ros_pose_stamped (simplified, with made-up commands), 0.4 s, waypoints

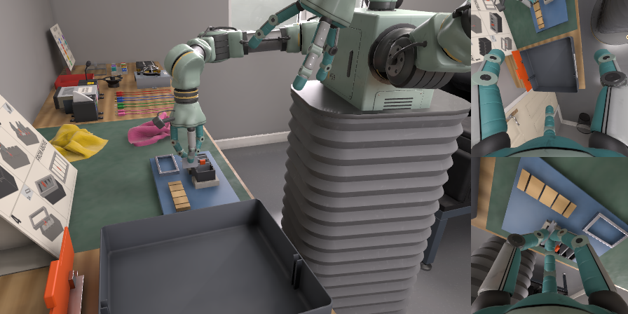R 497 13 115, 0 5 -100, 19 -98 -5, 0, tips 0 -9 146, 6 5 146, -6 5 146. L 307 248 394, 40 -16 -90, -85 -43 -30, 142, tips 0 82 147, 71 -41 147, -71 -41 147. Base. Camera 489 844 513, -12 -89 -44, -99 13 1
right_pose: {position: {x: 0.4968, y: 0.0130, z: 0.1151}, orientation: {x: -0.995, y: -0.097, z: -0.001, w: 0.023}}
right_gripper: {position: 0.0003}
right_thumb: {thumb_x: 0.0000, thumb_y: -0.0095, thumb_z: 0.1464}
right_index: {index_x: 0.0059, index_y: 0.0046, index_z: 0.1460}
right_middle: {middle_x: -0.0059, middle_y: 0.0046, middle_z: 0.1462}
left_pose: {position: {x: 0.3074, y: 0.2483, z: 0.3944}, orientation: {x: -0.818, y: 0.530, z: -0.219, w: 0.043}}
left_gripper: {position: 0.1421}
left_thumb: {thumb_x: 0.0000, thumb_y: 0.0820, thumb_z: 0.1466}
left_index: {index_x: 0.0711, index_y: -0.0410, index_z: 0.1465}
left_middle: {middle_x: -0.0711, middle_y: -0.0410, middle_z: 0.1465}
base: {forward: 0.0000, left: 0.0000, turn_left: 0.000}

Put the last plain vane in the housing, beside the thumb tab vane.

right_pose: {position: {x: 0.4620, y: -0.0220, z: 0.1100}, orientation: {x: -0.994, y: -0.097, z: 0.003, w: 0.046}}
right_gripper: {position: 0.0000}
right_thumb: {thumb_x: 0.0000, thumb_y: 0.0016, thumb_z: 0.1408}
right_index: {index_x: -0.0060, index_y: -0.0043, index_z: 0.1380}
right_middle: {middle_x: 0.0056, middle_y: -0.0036, middle_z: 0.1382}
left_pose: {position: {x: 0.3074, y: 0.2487, z: 0.3943}, orientation: {x: -0.818, y: 0.530, z: -0.218, w: 0.043}}
base: {forward: 0.0000, left: 0.0002, turn_left: 0.000}
